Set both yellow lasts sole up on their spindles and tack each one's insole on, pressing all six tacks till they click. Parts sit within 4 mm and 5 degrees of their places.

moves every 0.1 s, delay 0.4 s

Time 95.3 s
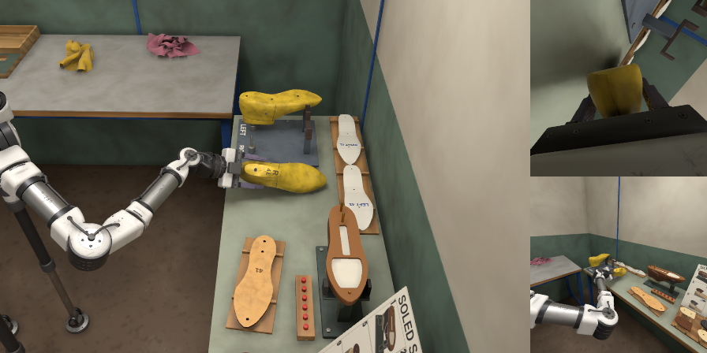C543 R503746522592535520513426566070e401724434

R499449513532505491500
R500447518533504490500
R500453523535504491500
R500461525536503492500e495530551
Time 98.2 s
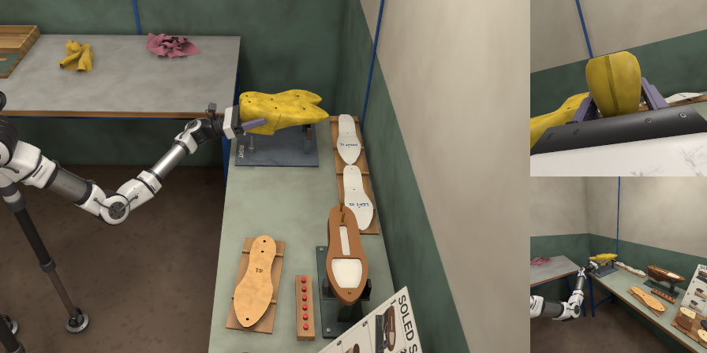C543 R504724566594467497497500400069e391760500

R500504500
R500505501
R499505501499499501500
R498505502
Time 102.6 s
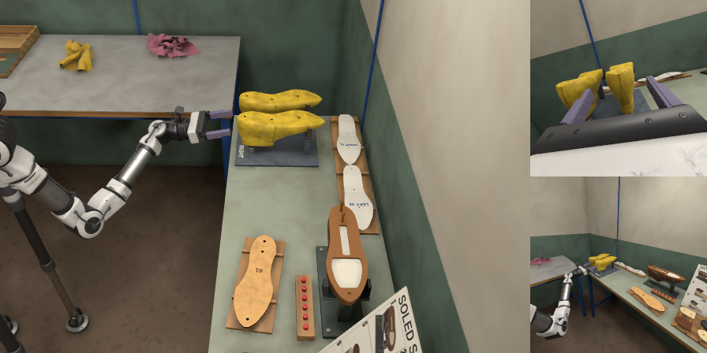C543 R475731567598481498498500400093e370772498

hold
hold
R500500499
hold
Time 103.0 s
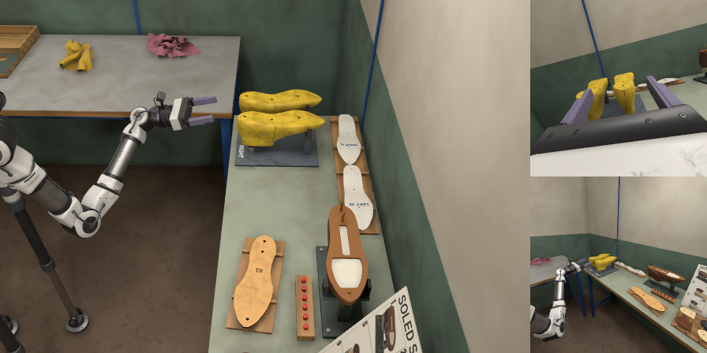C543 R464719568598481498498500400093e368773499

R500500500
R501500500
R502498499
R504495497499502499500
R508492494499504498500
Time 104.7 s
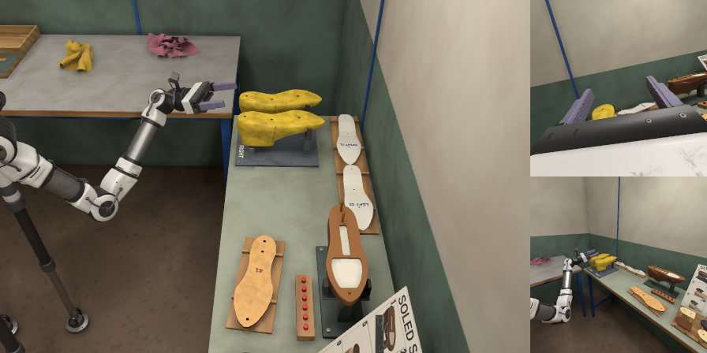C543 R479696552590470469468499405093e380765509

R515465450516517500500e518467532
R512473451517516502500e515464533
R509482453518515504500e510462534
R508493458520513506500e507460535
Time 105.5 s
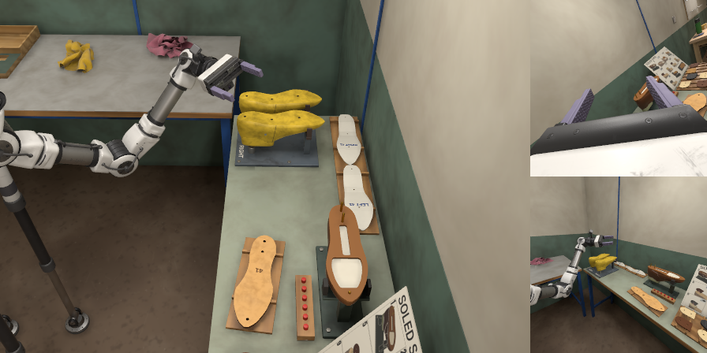C543 R492669515565490424429529436093e395740533

R501535492525507511500e495451527
R500536493528509509500e498449520
R498536495529510507500e501448514
R496535501529510506500e500450510
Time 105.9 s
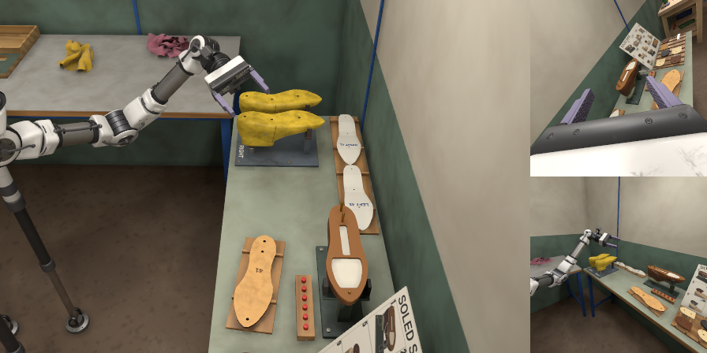C543 R494676504552524418416533456093e396723546

R494534510528509507500e499450507
R492531520527508507500
R490528528525507507500
R489525534523506508500e493451502
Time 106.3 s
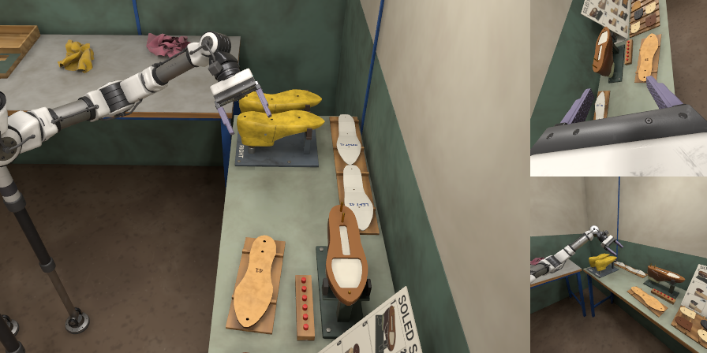C543 R494691502538560429408536481093e395703555

R488520539522504509500e489443502
R485513544520502508500e489451500
R484510542517502508500e493465497
R485507543516501508500e492469496
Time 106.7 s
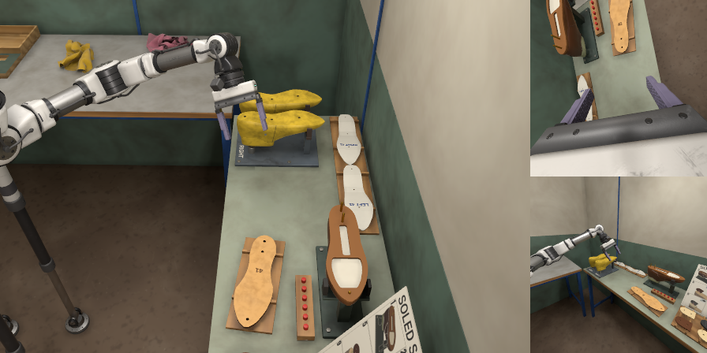C543 R491704511524585453405530505093e395688557

R484503540514501507500e493473496
R484500537512501506500e493476496
R486498533510500505500e494479496
R488497528509499505500e494483496
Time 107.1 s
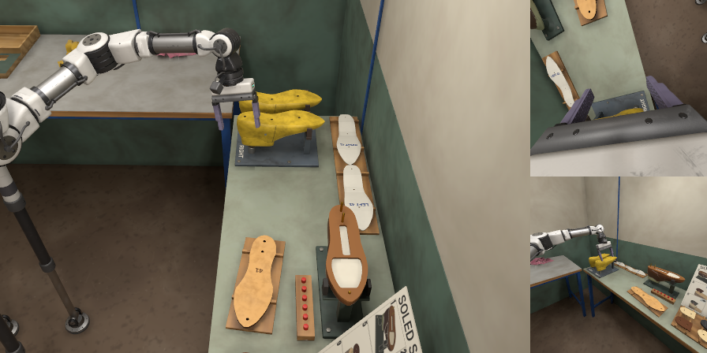C543 R485710529512597477402516515093e390668557

R489496523507499504500e495486497
R492497517505500503500e497489497
R495498511503500502500e498493498
R497499505
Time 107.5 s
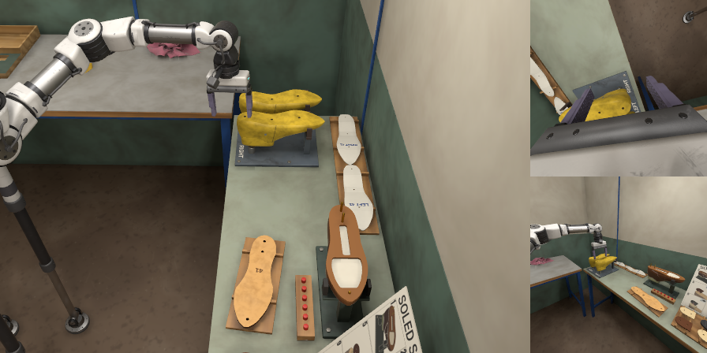C543 R479709543504600493402505517093e387658556

hold
hold
R501500500
hold
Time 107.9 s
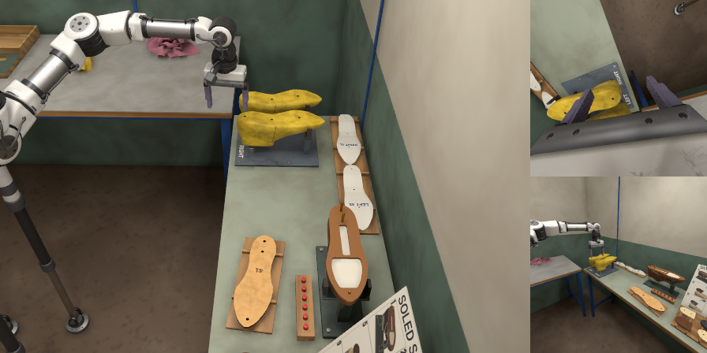C543 R476708550500600500401500516093e386653555

B502500500
B508500501
B518501503
R501501500 B529502506
B540503508
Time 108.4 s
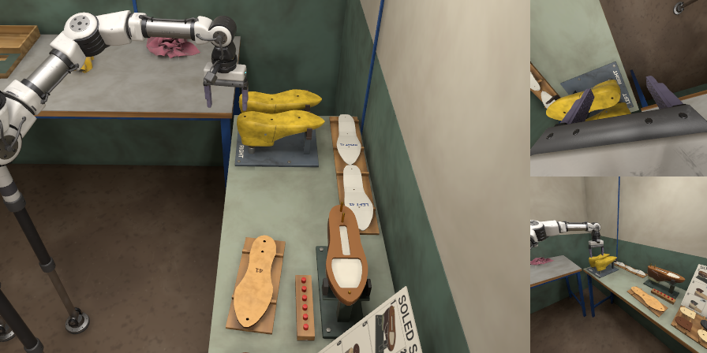C543 R476708550500600500401500516093e386653555

B548504509
B556504510
B562504511
B567505512
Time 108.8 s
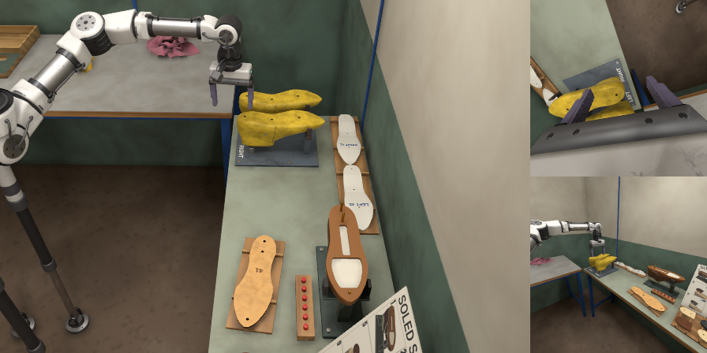C543 R482708552500600500401500516093e392653556

B570505513
B572505513
B572505513
B570505513
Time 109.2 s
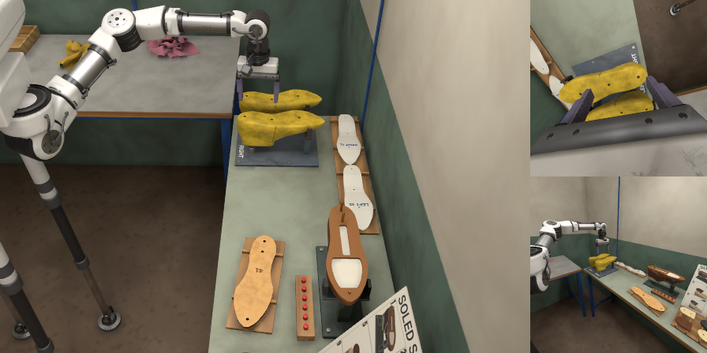C543 R502708560500600500401500513093e412653562

B566505512
B562505511
B556504510
B549504509
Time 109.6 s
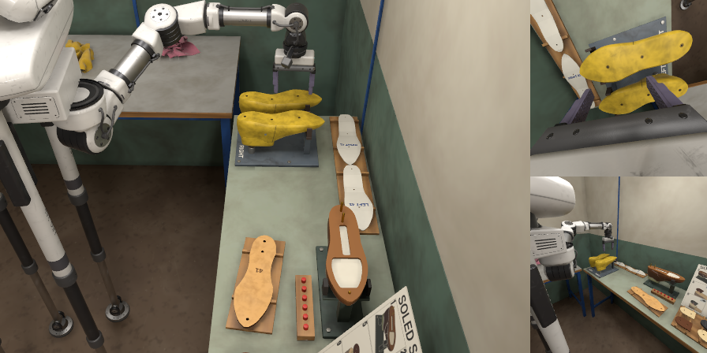C543 R528708571500600500400500509093e438653570

B540503508
B530502506
B519501504
B509500501
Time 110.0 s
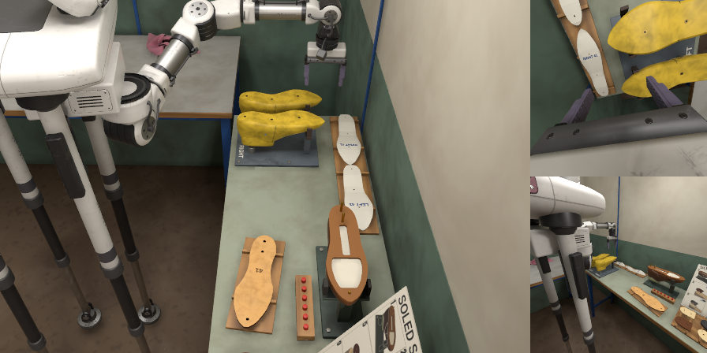C543 R551708583500600500400500506093e461653578

hold
hold
hold
hold
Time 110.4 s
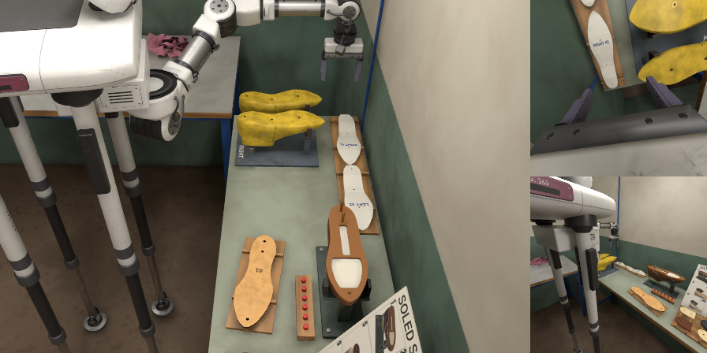C543 R563709589500600500400500504093e473653582

R503507500500500500482e502509503
R506516500e505518505
R510530500
R515541500
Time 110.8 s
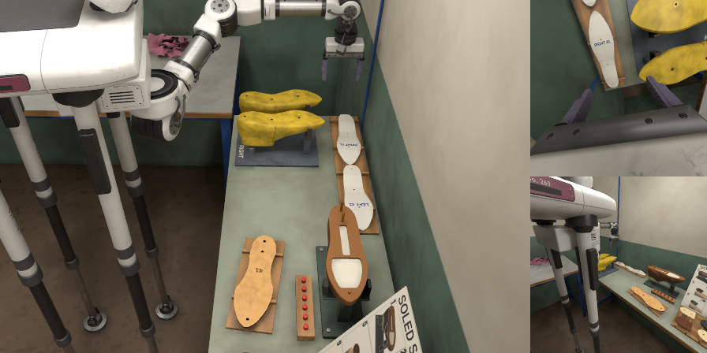C543 R563708589500600500400500504093e473653582

R518548500
R518550500e519525497
R516550501501499500500
R514549501
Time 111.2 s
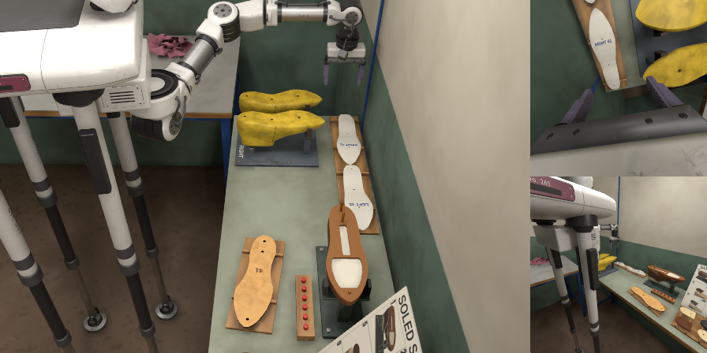C543 R566714589500600500400500504091e475659583

R509547500
R505543500e506521499
R502539501e502518500
R500536500e504517500
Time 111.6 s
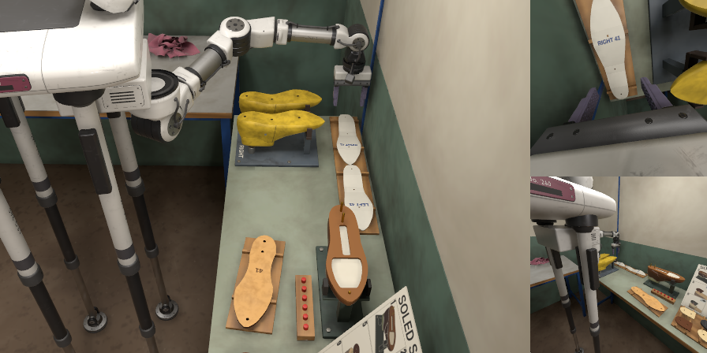C543 R573735589500600500400500504075e483670582

R500530500
R500522500
R500513500
R500507500
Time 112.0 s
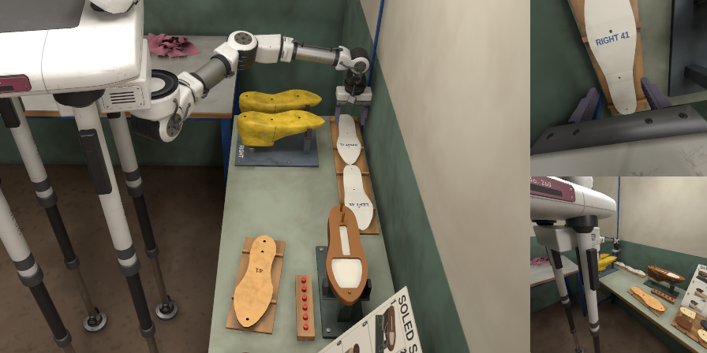C543 R575753589500600500400500503075e487680582

hold
hold
R500500500500500500460
R500500500500500500460
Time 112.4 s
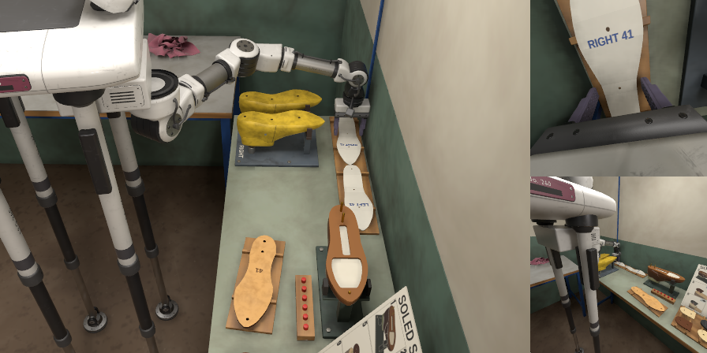C543 R575763588500600500400500503075e487685582

R500500500500500500460
hold
R500500500500500500460
R500500500500500500490
R500500500500500500490
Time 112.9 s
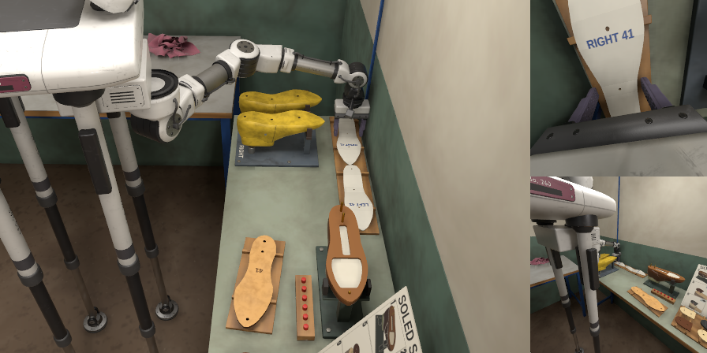C543 R575763589500600500400500503073e487685582

R500500500500500500490
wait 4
R500496500
R500491500
R498481500
R495471500500499500500e494481503
R490460500500497500500e486475506
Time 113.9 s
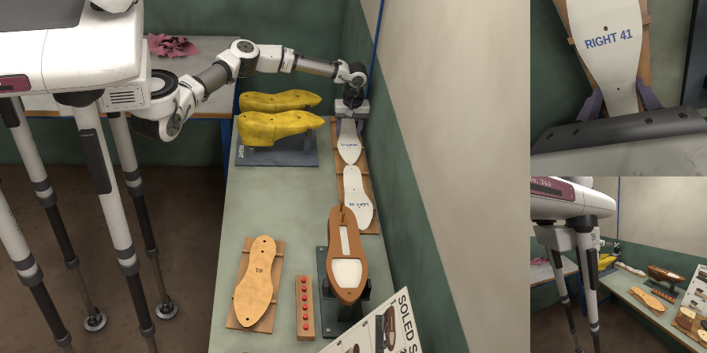C543 R575763589500600500400500503059e487685582

R485452500499496500500e483470507
R482448500499495500500
R480446500500494500500
R479449499500493500500e479469504
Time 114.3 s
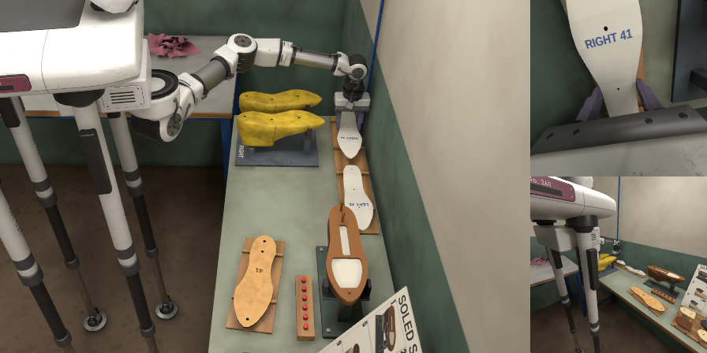C543 R574754589500600501400500502059e486681582

R478453496499491501500e478470502
R473465490499485501500e475477504
R469477483500478501500e470490509
R464490476500472500500e467498512
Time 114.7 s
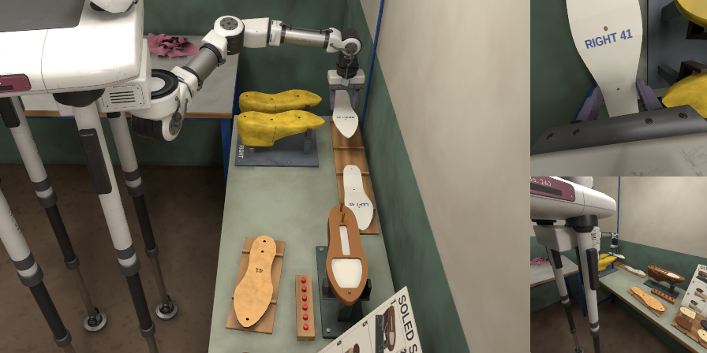C543 R566733589501600501400501495059e477669586

R462497471500468500500e465502512
R460501468499466500500e466499509
R460501468499466500500e467504509
R461501469499466500500
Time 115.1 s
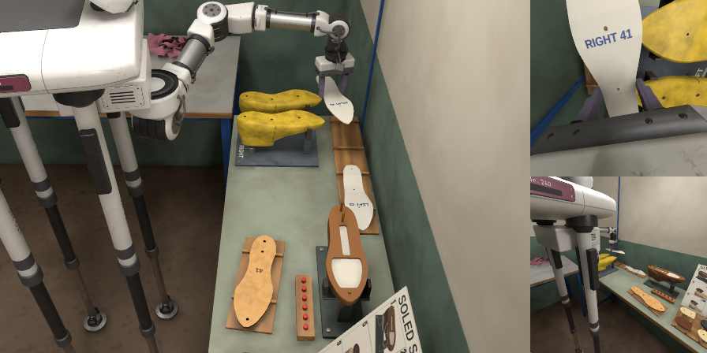C543 R555720584500600501405500470059e467659588

R462502470499466501500
R462502469499466501500e474502504
R461502469500466500500e474503503
R461503470500468500500e474499501
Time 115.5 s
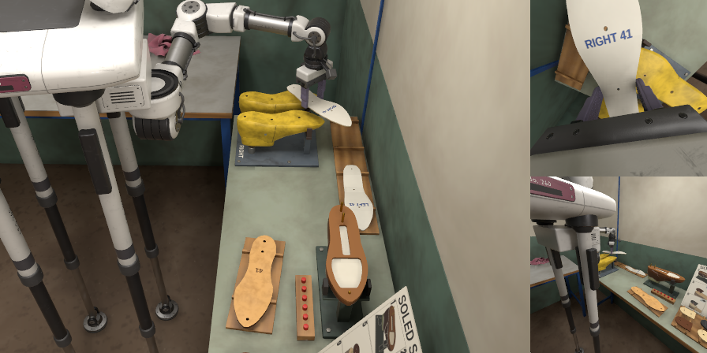C543 R538719571501600501429501430059e452659592

R463503473499471500500e476505502
R468505479499478500500e479510503
R474508488499486500500
R483507495499493501500
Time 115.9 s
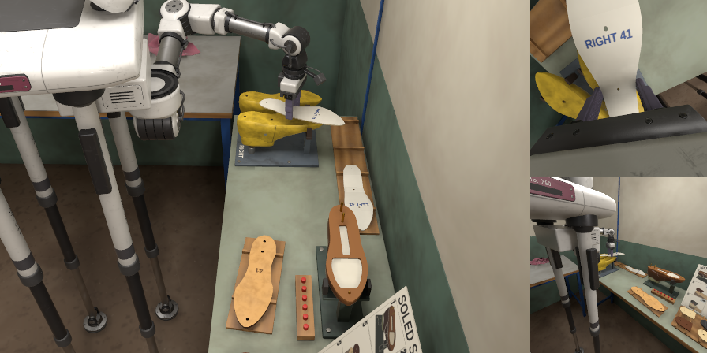C543 R522720559500600501470501405059e441659594

R490505498
R495503499500500500500
hold
hold
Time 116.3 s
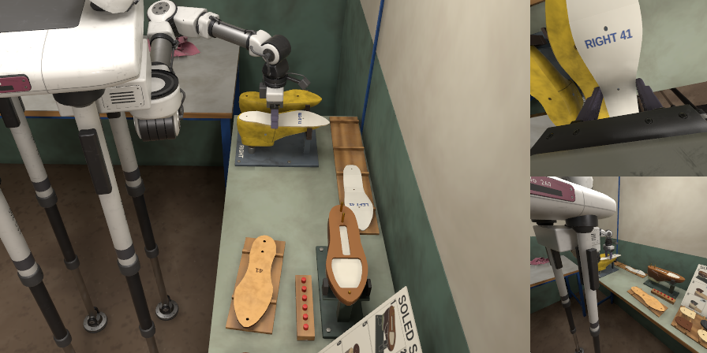C543 R510722552500600500497500400059e431661595

hold
R501502506
R501503512
R501505521500499500500
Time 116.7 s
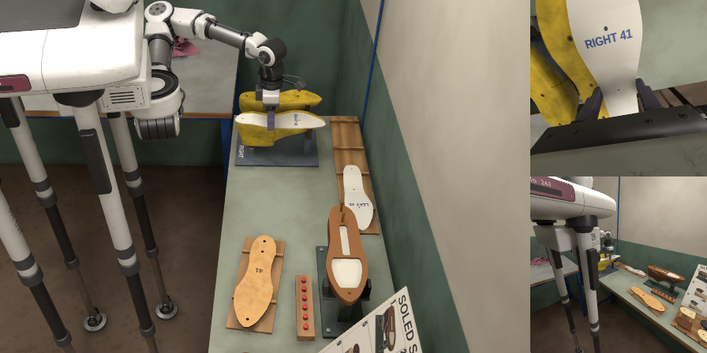C543 R508723551500600500497500400059e429662595

R501507527
R501509528500499500500e491505500
R501509523500499500500
R501508514
R501508506
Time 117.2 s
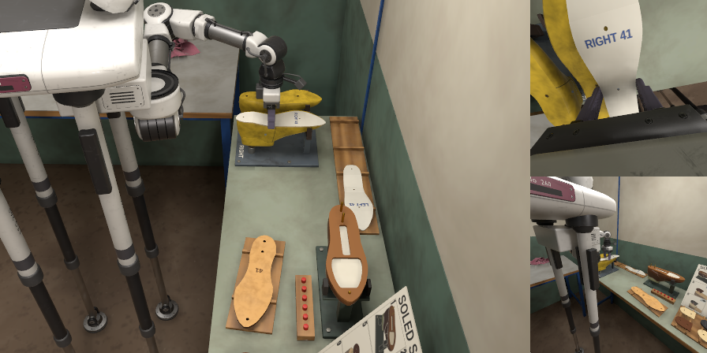C543 R508724556500600500498500400059e427663595

R501507502
R500505500
hold
hold
